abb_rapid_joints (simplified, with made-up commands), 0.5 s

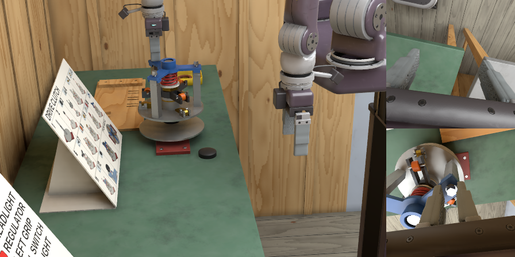R joints 17 38 26 73 0 43 164, 504 -324 240, -1 1 -100, -3 -100 -1, 23. L joints 40 11 27 136 -1 6 -39, 230 329 250, 0 0 -100, 0 100 0, 94. Torso joints 837. Base. Camera 539 1545 856, -7 -90 -42, -100 9 -3
T_ROB_R: MoveAbsJ [17.1,38.3,26.2,73.4,0.5,42.5,164.1], v10, fine, tool0;
T_ROB_R: g_MoveTo 22.8;
T_ROB_L: MoveAbsJ [39.7,11.0,27.3,135.6,-0.6,6.2,-39.1], v10, fine, tool0;
T_ROB_L: g_MoveTo 94.0;
Set_torso [836.8];
Set_base [0.0,0.0,0.0];

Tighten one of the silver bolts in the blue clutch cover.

T_ROB_R: MoveAbsJ [17.1,38.5,26.0,73.1,0.3,42.9,145.8], v10, fine, tool0;
Set_base [-0.1,0.0,0.0];
